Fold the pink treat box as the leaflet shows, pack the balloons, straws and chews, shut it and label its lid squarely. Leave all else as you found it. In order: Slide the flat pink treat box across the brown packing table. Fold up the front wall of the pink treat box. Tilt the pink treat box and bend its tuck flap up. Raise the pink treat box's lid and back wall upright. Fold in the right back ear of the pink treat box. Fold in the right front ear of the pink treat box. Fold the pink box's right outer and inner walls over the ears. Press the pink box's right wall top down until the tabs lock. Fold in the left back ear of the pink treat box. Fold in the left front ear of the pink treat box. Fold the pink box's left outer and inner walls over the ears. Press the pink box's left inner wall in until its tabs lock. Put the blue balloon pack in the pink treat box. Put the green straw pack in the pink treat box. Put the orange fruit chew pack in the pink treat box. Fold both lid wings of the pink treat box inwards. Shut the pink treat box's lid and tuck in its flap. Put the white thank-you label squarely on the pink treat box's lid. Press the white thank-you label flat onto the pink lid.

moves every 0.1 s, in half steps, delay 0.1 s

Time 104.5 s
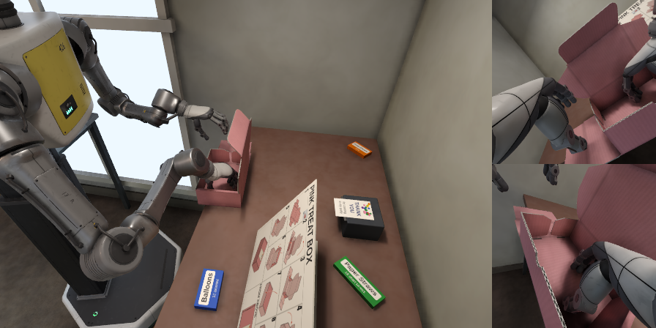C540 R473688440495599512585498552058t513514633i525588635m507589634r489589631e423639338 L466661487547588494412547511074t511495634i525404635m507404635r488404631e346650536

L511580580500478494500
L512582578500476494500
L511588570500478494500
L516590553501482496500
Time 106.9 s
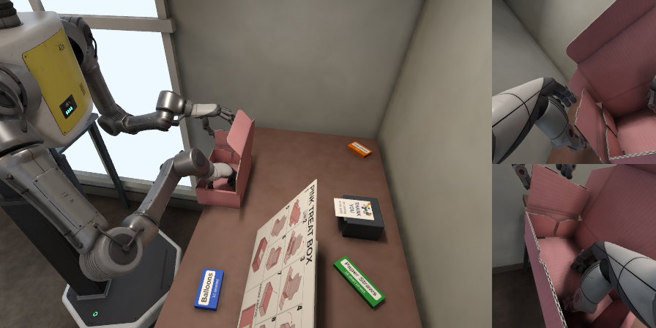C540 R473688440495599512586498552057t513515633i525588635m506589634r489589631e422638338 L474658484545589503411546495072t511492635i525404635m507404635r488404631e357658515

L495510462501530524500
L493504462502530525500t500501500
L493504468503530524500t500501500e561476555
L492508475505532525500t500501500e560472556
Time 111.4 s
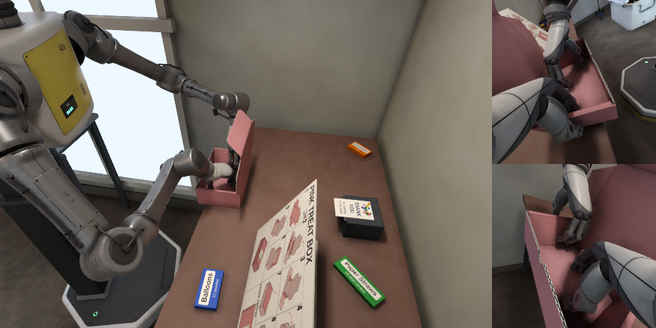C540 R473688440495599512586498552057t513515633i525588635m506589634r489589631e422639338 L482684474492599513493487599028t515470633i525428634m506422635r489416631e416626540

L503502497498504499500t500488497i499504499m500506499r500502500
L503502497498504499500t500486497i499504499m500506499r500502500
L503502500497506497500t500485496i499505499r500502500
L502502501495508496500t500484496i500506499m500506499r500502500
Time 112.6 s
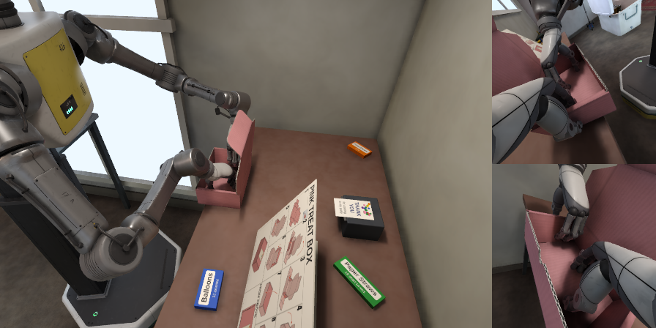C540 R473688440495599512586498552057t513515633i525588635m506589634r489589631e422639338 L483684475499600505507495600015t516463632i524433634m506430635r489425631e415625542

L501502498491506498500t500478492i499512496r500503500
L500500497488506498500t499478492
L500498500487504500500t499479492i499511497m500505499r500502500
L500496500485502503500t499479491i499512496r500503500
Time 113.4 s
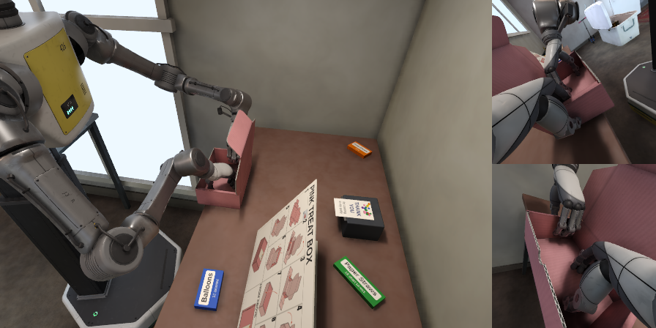C540 R473688440495599512586498551058t513514633i525588635m506588634r489589631e422639338 L483684476499599488511512599004t517458632i524438633m507436634r489432631e412627543

L501490498483500501500t498478491i499512496r500502500
L501490498486500501500t498478491m499506498r499503499
L500490497t498477490i498513495m499507497
Lt498477490m499508497r500503499
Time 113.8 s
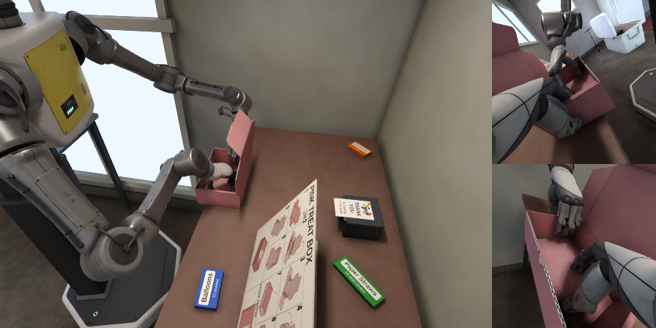C540 R473688440495599512586498552058t513514633i525588635m506588634r489589631e422639338 L483683477498598478511522597004t517458632i525438634m506436634r489434631e411628543

Lt497476490i498513495
Lt497476490
Lt497475490
Lt497475489
Lt496475489
Lt496475488m500508496
L498498499500500500500t496475488
Lt496475488
L500498497t495476489
Lt495476489
L500500500t495476489
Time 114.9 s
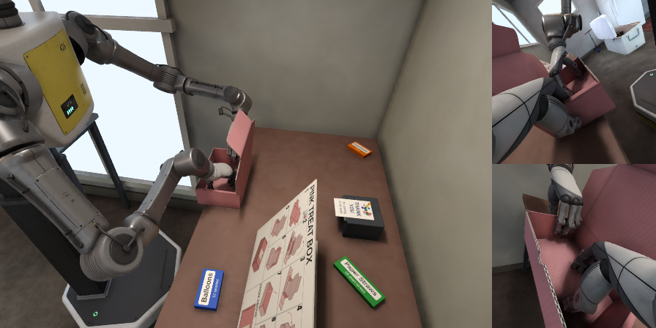C540 R473688440495599512586498552058t513514633i525588635m506588634r489589631e422639338 L483683477498598479511522597004t517458633i524439635m506437635r489434630e411628543

Lt494476489
Lt494476489
Lt494476489
Lt497480492i499511496m500507497r500502500
L500496497503500500500t497491497i500505498m500503499r500501500
L501494496506500500500t500501500i499500500m499500500r500500499
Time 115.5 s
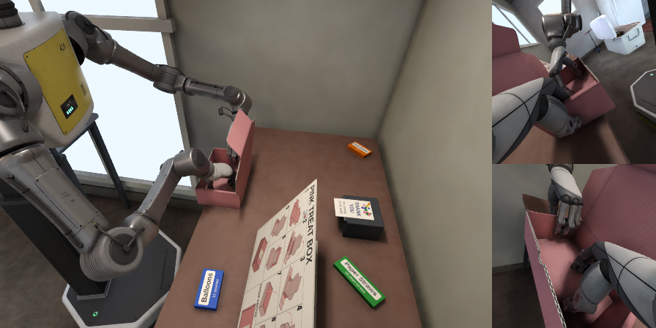C540 R473688440495599512586498552058t513514633i525588635m506588634r489589631e422639338 L483683477498598479511522597004t517458633i525438635m507437635r489434631e411627543

L502494494508498499500i499499500m500499500r500499500
L501496496510498498500
L500498497511500499500t500499500i500499500m500499500r500498500
L500500497511500499500t500500499i500498500m500498500r500497500
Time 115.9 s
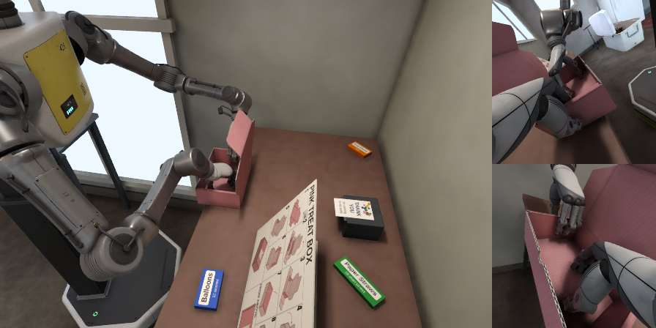C540 R473688440495599512586498552058t513514633i525588635m506588634r489589631e422639338 L483683476499599485511515598008t517461633i524437635m507435635r489433631e412627543

L500500497511500499500t499505500i500494500m500494500r500494500
L500502497511500499500t499503500i501498500m500499500r500499500
L499500502511498499500t499505500i501496500m500497500r500498500
L497496503508492499500t499507501i500494500m500495500r500495500
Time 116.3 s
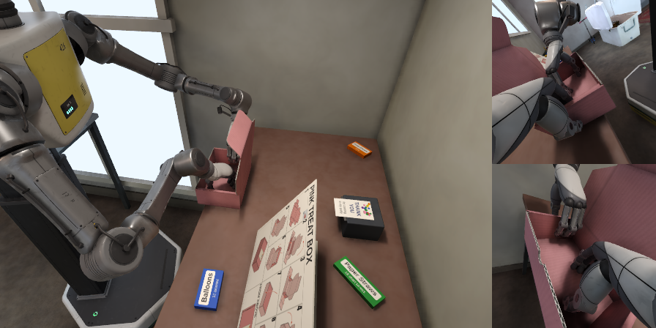C540 R473688440495599512586498552058t513514633i525588635m506588634r489589631e422639338 L483683476499600493511507599016t516465633i525433635m506432635r489429631e413626543

L496492505508488499500t498510501i500490500m500491500r500491501
L496492505508488499500t498510500i500490500m500490500r500490501
L496492505510488501500t499507500m500494500r500495500
L496494505510488501500
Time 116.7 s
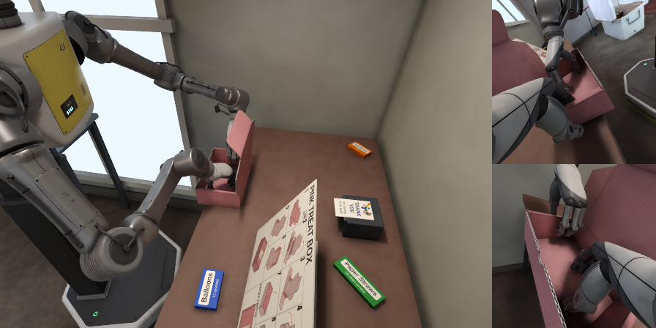C540 R473688440495599512586498552058t513514633i525588635m506588634r489589631e422639338 L483682478500600499503501600037t514476634i525422635m506422635r489419632e412625545

L496494505510488498500r500501500
L496492505510488498500t500501500m500499500
L496492502513486500500t499504500i500496500m500496500r500497500
L496492499516482503500t499508500i500492500m500492500r500493500
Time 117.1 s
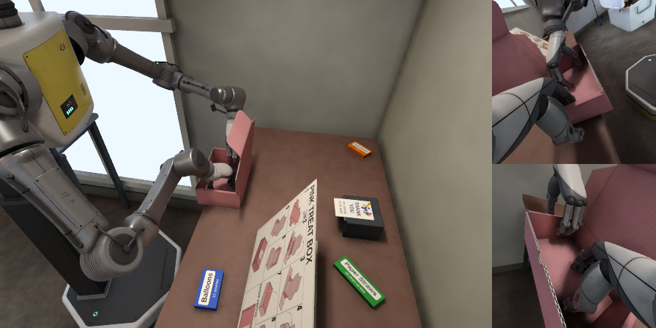C540 R473688440495599512586498552058t513514633i525588635m506588634r489589631e422639338 L482680479500600506494494600041t514478634i525420635m506420635r489419631e410625546

L495492493519478503500t498510500i500490500m500490500r500492500
L494492492520478504500t498511500i500489500m500489500r500489500
L494492492520478504500
L495492493520476504500
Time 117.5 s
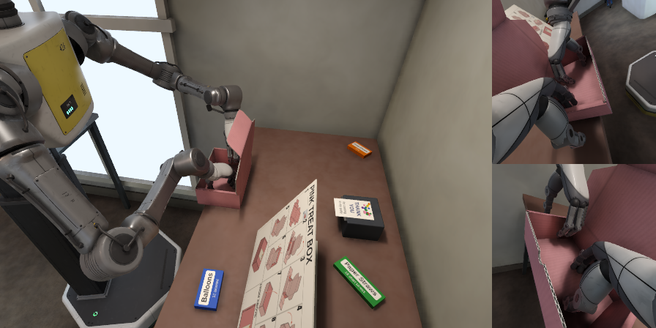C540 R473688440495599512586498552058t513514633i525588635m506588634r489589631e422639338 L481679478495598519480480596066t512490634i525408635m506408635r489407631e412625545

L495492493520476504500
L494492492520478504500
L494492492520478504500
L494492495521478502500
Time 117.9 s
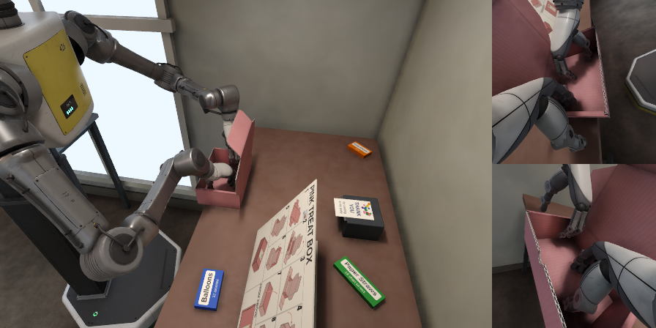C540 R473688440495599512586498552058t513514633i525588635m506588634r489589631e422639338 L479677478488594532465466587070t512492634i525406635m506406635r489405631e415626541

L494492495521478502500
L495494493519476503500
L496494492516472506500
L499494489515468507500
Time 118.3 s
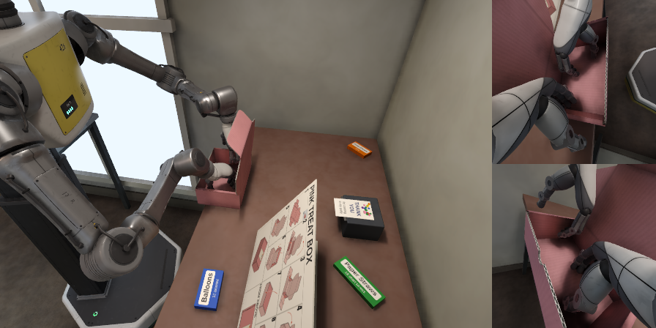C540 R473688440495599512586498552058t513514633i525588635m506589634r489589631e422639338 L478675477480589542452454575070t512492634i525406635m506406635r489403631e418626537

L500496487512466508500
L499498486509464508500r499503500
L499498486509462508500r499504500
L499498486509462508500
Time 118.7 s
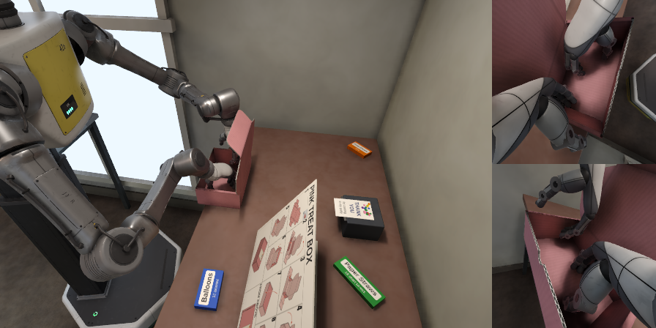C540 R473688440495599512586498552058t513514633i525588635m507589634r489589631e422639338 L477674474464584541438446557071t512493634i525406635m506406635r489402631e421628530

L499498492508472506500r499504500
Lr499505500
hold
Lr499506501
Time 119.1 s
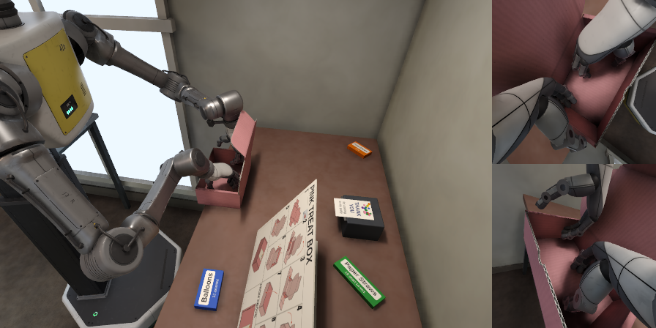C540 R473688440495599512585498552058t513514633i525588635m507589634r489589631e422639338 L477674472455581538432441544071t512493634i525406635m506406635r489403631e423629527

hold
L499504502495498493500
L497508500490494487500r499506500
L497510500489494482500r499505500
L497512503488494480500
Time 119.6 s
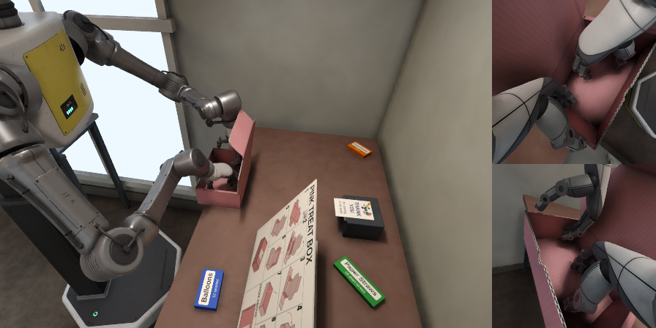C540 R473688440495599512585498552058t513514633i525588635m507589634r489589631e422639338 L477675472459585534428447545071t512493634i525406635m506406635r489406632e419631529

L500514503487496478500r499502500
L500516503488496480500r499500500
L498518506490498487500
L495518506494500492500t501496500r499498500
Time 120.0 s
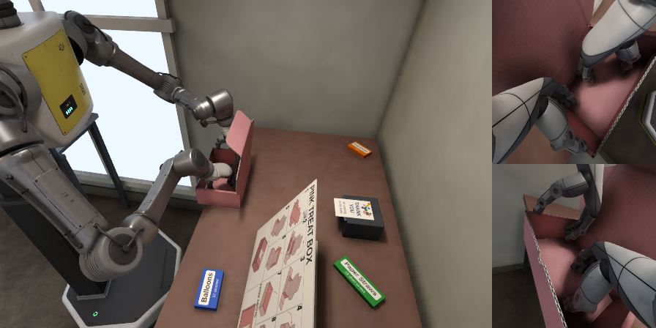C540 R473688440495599512585498552057t513515633i525588635m507589634r489589631e422639338 L478675471470592526420461546077t511499633i525406635m506406635r488408632e413633532

Lt501492501i500502501m500501500r500497500
Lt501487501i500505501m500502500
L496518505t501486501i500505500m500503500r501498500
L497500500t501488501i500502500m500501500
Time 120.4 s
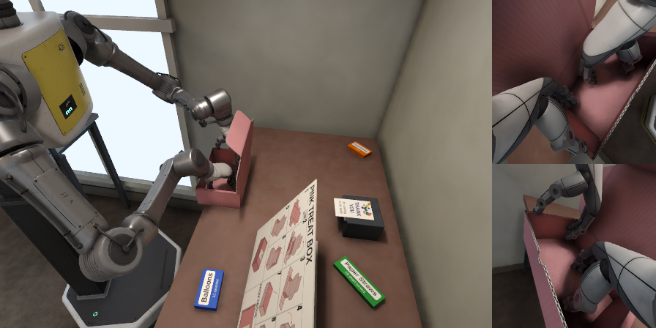C540 R473688440495599513585498552057t513515633i525588635m507589634r489589631e422639338 L478675471470592526420461546074t511499633i525409636m506407635r488406632e413633532

L495476493t501492501i500496500m500497500r500498500
L485462496488504487500t500498500i500493500m500495500r500497500
R494526495 L471456507481508479500t499504500i500493500m500495500
R494524495 L461460522479504475500
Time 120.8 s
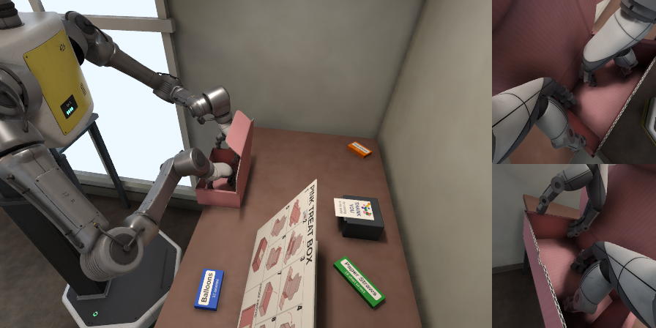C540 R473688440495599512585498552058t513514633i525588635m507588634r489588631e422639338 L476670470475594522419467549072t512493634i525405636m506404635r489403632e409634537

R494520495 L460464535479498475500m500499500
R495518496 L468476544483488477500
R500516494 L476488553488480480500
R515514492502496501500 L481496557491474482500
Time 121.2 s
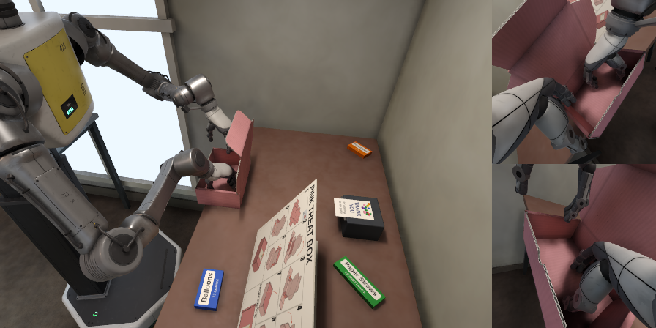C540 R473688440495599512585498552057t513515633i525588635m507589634r489589631e422639338 L470664477492599509413489548077t511496634i525402636m507402635r489402632e392636546

R537516487502490501500 L483496557491472482500
R551516486500488500500 L485498558491472482500
R555516484500488500500 L485498558491472482500
R553514484500488500500 L483498557493474484500
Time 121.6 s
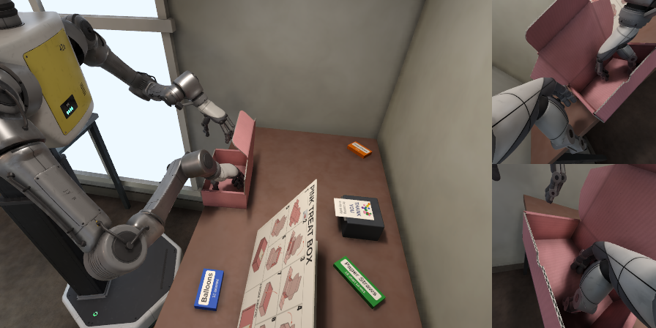C540 R481688439494599512582499557058t512513633i525588635m507586634r489589631e429633337 L467663489503600502405503530077t511496634i525402636m507402635r489402632e375639550

R548514483502490501500 L484496550493476484500
R534514487502492501500 L489498535495482488500
R519514490 L493500520498490493500
R508514494500498500500
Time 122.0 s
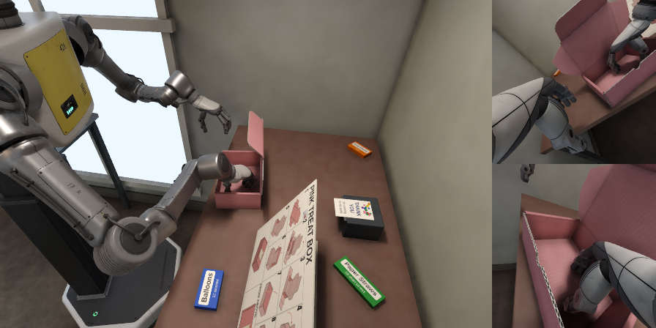C540 R489688437492599512578499563059t512513633i525588635m507586634r489589631e434628337 L464662498513599498402514515077t511496634i525402636m507402635r489402632e363641550

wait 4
L498500499
hold
L497500497
hold
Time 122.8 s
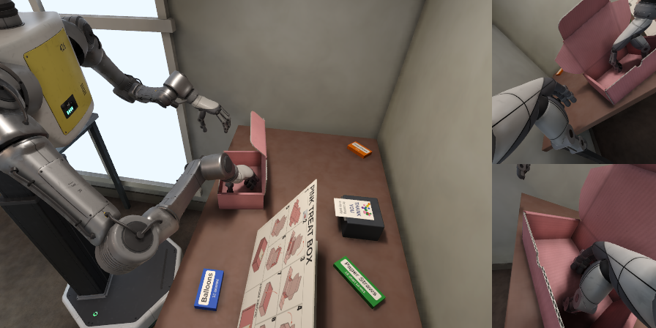C540 R490688437492599511577499563059t512512633i525588635m507586634r489589631e434628337 L464663498514599498402514514077t511496634i525402636m507402635r489402632e362641550

hold
hold
R495504496r500501500
R495486496t500499501i500502501m499504502r500502500
R497448497t499497500i500503500m499505501r500504500e516474484
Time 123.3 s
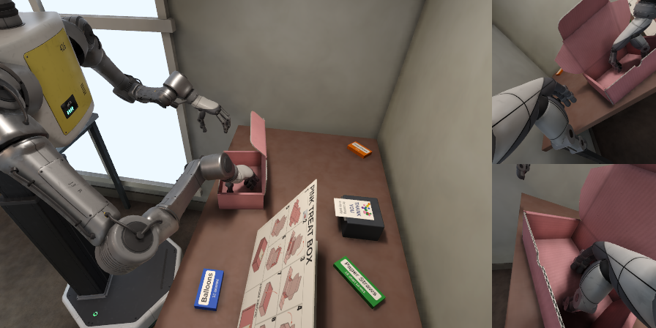C540 R490687437492599511577499563060t512513634i525589635m507588635r489590631e434628336 L464663498514599498402514514077t511496634i525402636m507402635r489402632e362641550

R497410497t499496500i500504500m500504500e528456479
R490392494500502500500e528450474
R480398483500506500500t500499500i500501500
R468424454499514502500t499497500i500503500m500503500r500504500
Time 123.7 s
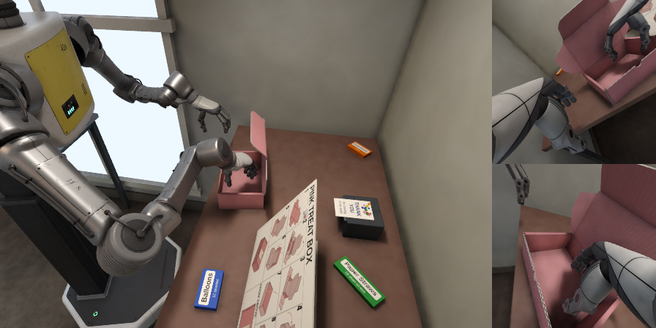C540 R488668435493599512579498562067t512509634i525593635m507592635r489593631e439619331 L464663498514599498402514514077t511496634i525402636m507402635r489402632e362641550

R456456426499520504500t499495500i500505500m500505500r500505500
R454478406499524504500i500504500 L498498499
R460490395499524502500
R467498391499524502500e435484422
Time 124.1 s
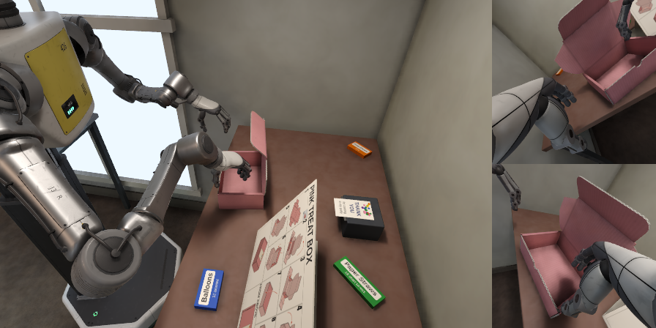C540 R480661418494599513587499549076t511505634i525597635m507597635r489597631e429618316 L464663498514599498402514514077t511496634i525402636m507402635r489402632e362641550

R471500392499524502500e436476424
R474500394499524502500e434472429
R474500394499524502500
R473500393497524500500
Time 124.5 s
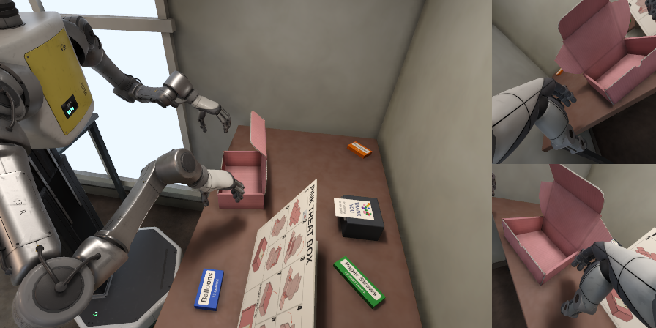C540 R476661396495599513594500533076t511505634i525597635m507597635r489597631e414612301 L464663498514599498402514514077t511496634i525402636m507402635r489402632e362641550

R473502393497524500500
R475502393499524502500
R477504394499526502500
R480508394497526500500e434450454
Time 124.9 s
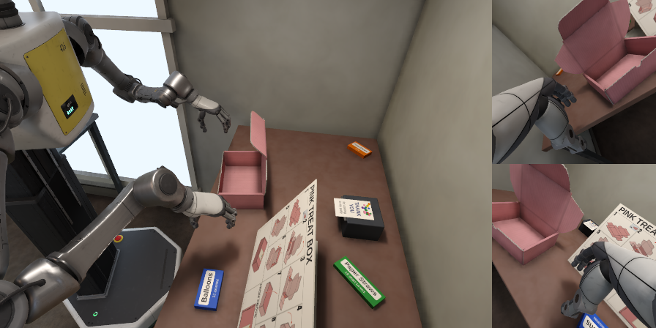C540 R471662373497599513599501516076t511505634i525597635m507597635r489598631e398604288 L464663498514599498402514514077t511496634i525402636m507402635r489402632e362641550

R481516395497526500500e437452463
R489526399498524499500e441464474
R496540405498524499500e446484483
R504550417498522496500e460506495
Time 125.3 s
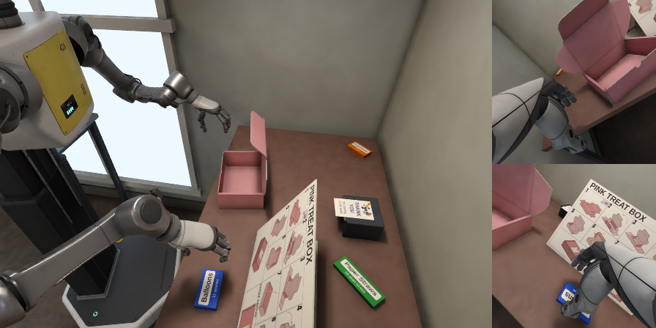C540 R469667352500599513600501498076t511505634i525597635m507597635r489598631e386596282 L464663498514599498402514514077t511496634i525402636m507402635r489402632e362641550

R510554435498520496500
R509540458498514496500
R505522478498508499500
R499508492
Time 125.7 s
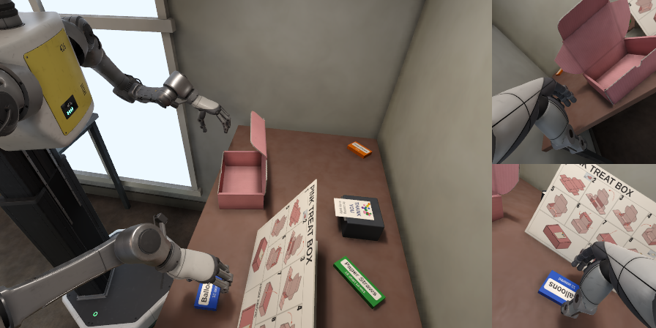C540 R472676342503599512599499488076t511505634i525597635m507597635r489598631e381600282 L464663498514599498402514514077t511496634i525402636m507402635r489402632e362641550

hold
hold
R499498502
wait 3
R497496503
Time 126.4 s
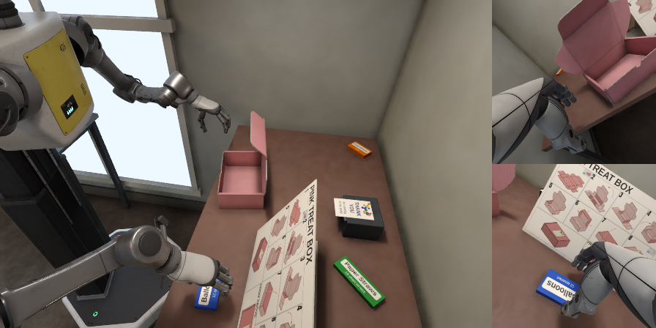C540 R472676342503599512599499487076t511505634i525597635m507597635r489598631e381600282 L464663498514599498402514514077t511496634i525402636m507402635r489402632e362641550

hold
hold
hold
R498530506
R497560510
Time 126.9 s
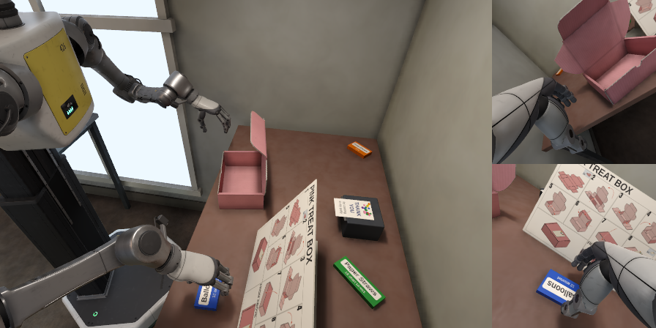C540 R472676342503599512599498487076t511505634i525597635m507597635r489598631e381602283 L464663498514599498402514514077t511496634i525402636m507402635r489402632e362641550

R497566510
R498546506500498497500
R499524504
hold
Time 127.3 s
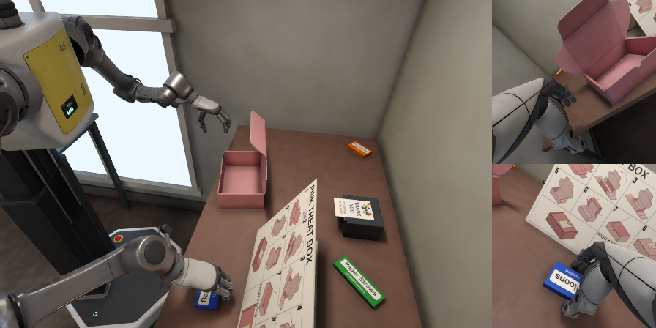C540 R471688344503599512599498488076t511505634i525597635m507597635r489598631e379611287 L464663498514599498402514514077t511496634i525402636m507402635r489402632e362641550

hold
Rt500503500i500498500m500498500r500498500
Rt501506500i500495500m500494500r500495500
Rt502510500i500492500m500491500r500492500
Rt502511500i500490500m500489500r500490500
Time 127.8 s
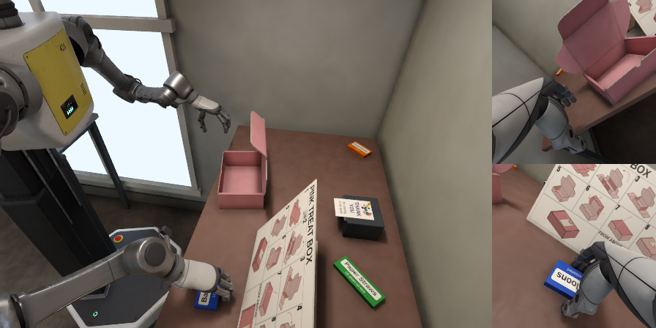C540 R471688344504599512599498488070t512508634i525593635m507594635r489594631e379611287 L464663498514599498402514514077t511496634i525402636m507402635r489402632e362641550

Rt502511500i500490500m500490500r500490500
Rt500505500i500497500m500499500r500495500
Rt500510500i499497500m499500500r500499500
Rt501515499i499495500m500499500r500498500
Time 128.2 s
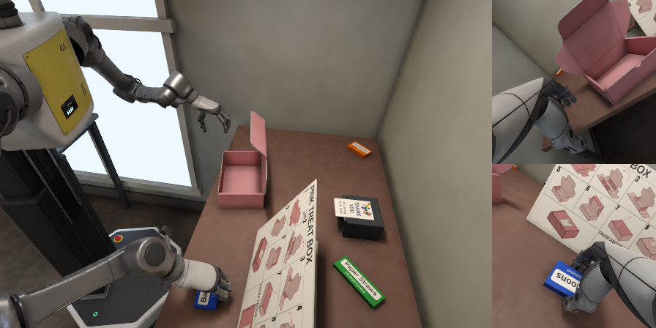C540 R471688344504599512599498488056t513515634i525586636m506587635r489586632e379611287 L464663498514599498402514514077t511496634i525402636m507402635r489402632e362641550

Rt501514498i500494499r500498500
Rt501515498i500491499m500495499
Rt501514498i500490499m500494499
Rt500514498
Rt500515498i499491499
R499494502t500515498
R499464504t500515498
R501432514500500500500t500515498e520460483
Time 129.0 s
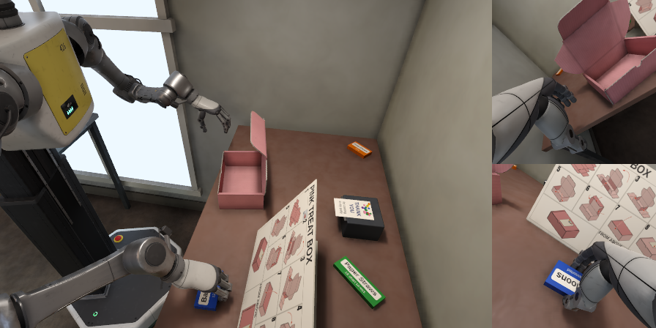C540 R471688344503599512599498488053t513516634i525585635m506586635r489586632e380609286 L464663498514599498402514514077t511496634i525402636m507402635r489402632e362641550

R508424546500498500500t500515498e539474494
R515436581t500515498
R520446603500496500500t500515498m500496500
R520452606t500515498
